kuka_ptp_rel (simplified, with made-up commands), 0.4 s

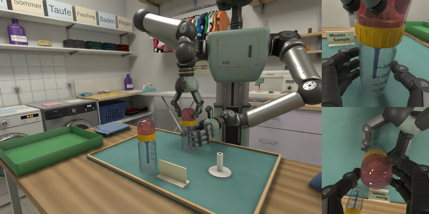R joints 121 40 -126 115 -66 15 77, 490 -216 167, 1 2 -100, 10 99 2, 51, tips 0 -33 144, 23 27 145, 0 35 147, -23 26 146. L joints 54 9 -120 95 53 -38 138, 486 -210 69, 72 -68 -17, -69 -73 0, 51, tips 0 35 145, 23 -33 146, 0 -34 146, -23 -34 147. Torso joints 768. Base. Camera 1219 -114 337, -94 -27 -19, -27 96 -5

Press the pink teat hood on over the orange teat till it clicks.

R: PTP_REL {A1 0.44, A2 0.13, A3 0.29, A4 0.14, A5 -0.42, A6 0.40, A7 0.03}
R: GRIP(35.3)
L: PTP_REL {A1 -0.05, A2 -0.02, A3 -0.08, A4 0.04, A5 0.20, A6 0.01, A7 -0.17}
L: GRIP(36.4)
L: SET_middle({middle_x 0.0, middle_y -1.3, middle_z 0.6})
